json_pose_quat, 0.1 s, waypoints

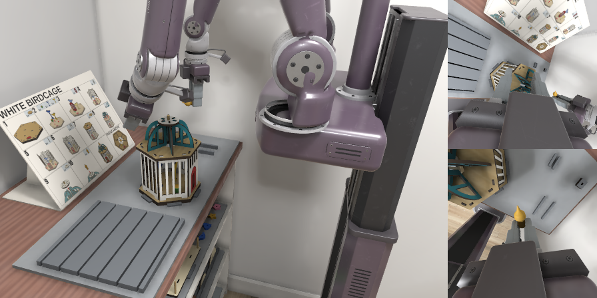R 379 -166 233, 1 -1 -100, 65 -76 2, 12. L 429 136 291, 52 -46 -72, 13 -79 60, 39. Base. Camera 29 847 625, 22 -86 -46, -96 -27 4
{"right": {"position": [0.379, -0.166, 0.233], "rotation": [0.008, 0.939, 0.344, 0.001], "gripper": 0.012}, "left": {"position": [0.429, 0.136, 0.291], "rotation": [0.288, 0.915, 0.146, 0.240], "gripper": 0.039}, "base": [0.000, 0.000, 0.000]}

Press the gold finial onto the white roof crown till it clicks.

{"right": {"position": [0.386, -0.092, 0.261], "rotation": [0.002, 0.868, 0.497, -0.001], "gripper": 0.000}, "left": {"position": [0.423, 0.127, 0.292], "rotation": [0.384, 0.897, 0.113, 0.188]}, "base": [0.001, -0.001, 0.000]}
